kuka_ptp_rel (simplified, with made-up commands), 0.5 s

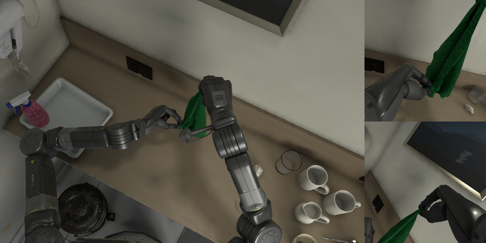R joints 117 16 -52 72 -114 68 -159, 624 9 439, 47 33 -82, 67 47 57, 0, tips 16 37 125, 25 47 125, 8 49 127, -10 43 56, -22 42 51. L joints 89 44 -62 114 48 -60 106, 585 58 211, 30 -76 -57, -95 -29 -11, 0, tips 14 -37 126, 26 -49 125, 8 -52 127, -10 -42 56, -22 -42 51. Torso joints 187. Camera 168 -90 1258, 38 12 -92, 45 -89 6

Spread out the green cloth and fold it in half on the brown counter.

R: PTP_REL {A1 0.05, A2 0.14, A3 0.07, A4 0.04, A5 0.13, A6 0.09, A7 -0.09}
